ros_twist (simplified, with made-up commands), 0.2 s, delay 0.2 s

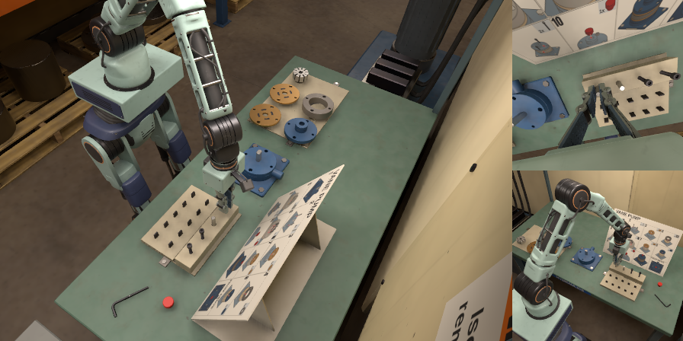R 483 -159 74, 0 0 -100, -2 -100 0, 10. Base. Camera 809 -616 924, -29 55 -78, 86 51 4

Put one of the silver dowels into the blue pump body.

twist: {linear: {x: -0.003, y: 0.015, z: 0.136}, angular: {x: 0.00, y: 0.00, z: 0.00}}
gripper: {position: 0.000}
cmd_vel: {linear: {x: 0.000, y: 0.000}, angular: {z: 0.00}}
